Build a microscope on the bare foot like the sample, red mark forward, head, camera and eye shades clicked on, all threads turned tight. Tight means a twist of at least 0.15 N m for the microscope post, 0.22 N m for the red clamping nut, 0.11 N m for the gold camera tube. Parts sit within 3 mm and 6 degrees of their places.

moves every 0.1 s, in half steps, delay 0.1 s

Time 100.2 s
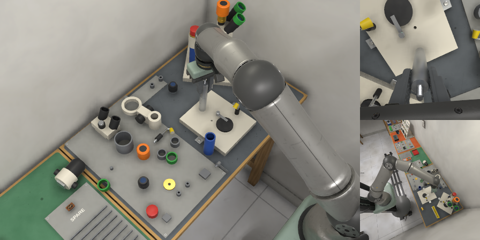C556 R518746447500600500410500455024e537644369

hold
hold
R500492500
R500472500
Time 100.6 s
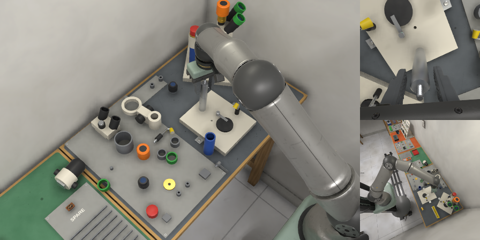C556 R519746447500600500410500455039e537644369

R501448498500496500500
R502432492499486502500
R504436484500474504500
R506468474502456505500
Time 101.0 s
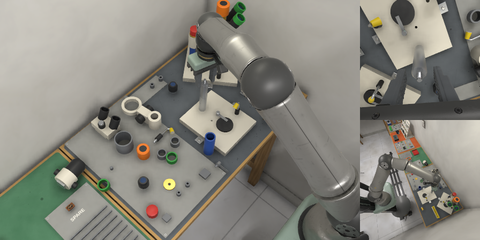C556 R519734446499600500414499449039e540640366

R508498466501444507500
R509508464501440507500
R509506464501440507500
R508506462501440507500
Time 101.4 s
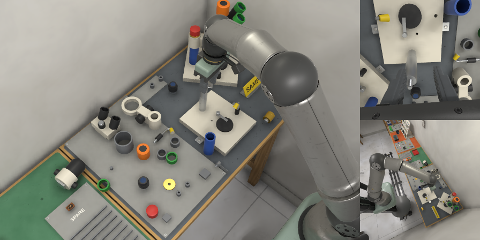C556 R521733438494600500442496418039e548632363

R510508462501440507500
R509508464501440507500
R509508464501438507500
R510508462501438507500
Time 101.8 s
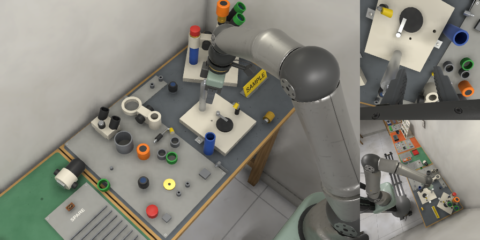C556 R522734430489599497485495401039e555627361

R510506462500440509500
R510508462498440508500
R510508462501440507500
R510508462501440507500
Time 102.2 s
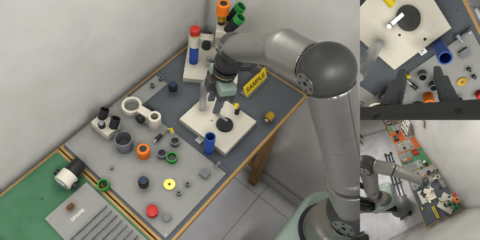C556 R525736422486599491531496405039e562624361

R509506464501442507500
R509508469501446507500
R507512472500458504500
R503520481499474502500
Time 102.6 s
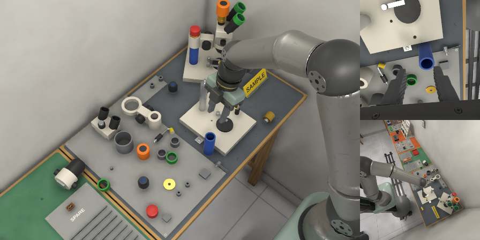C556 R526738414485598486567500426039e566622360

R499524488499486502500
R498514495
R501504498
hold
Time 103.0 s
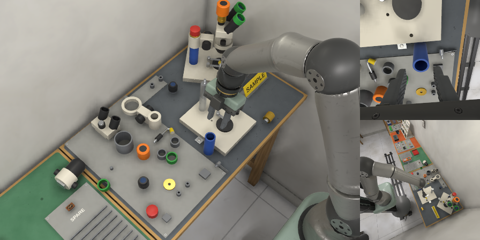C556 R527741412486598484574500433039e566623362

hold
R493518492501502498509
R485538481
R483554480
R486558484
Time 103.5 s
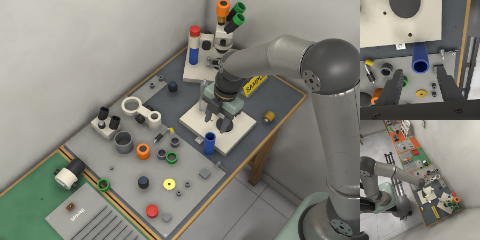C556 R525746410487598485573499432048e563624363

R490550488
R495534493
R498516499502500501500
hold
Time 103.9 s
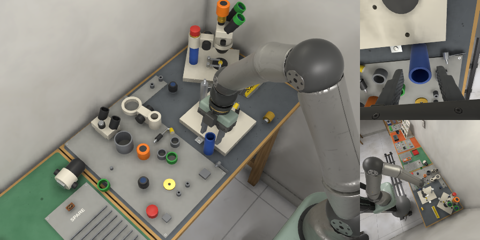C556 R523756407487598485574500432048e558628367

R500500500
hold
R500500500500500500460
R500500500500500500460
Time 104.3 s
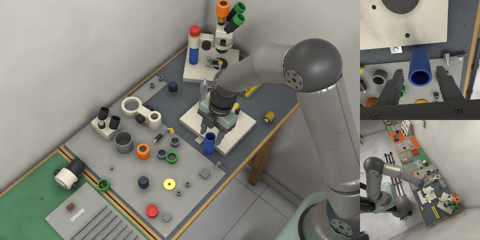C556 R523757407486598485574500432048e558628367

R500500500500500500467
hold
R500496500
R500476500
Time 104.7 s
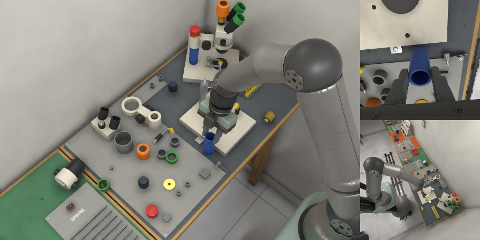C556 R523757407486598485574500432032e558628367

R499456502
R499442506500494500500
R498434517500488500500
R496418534500478500500
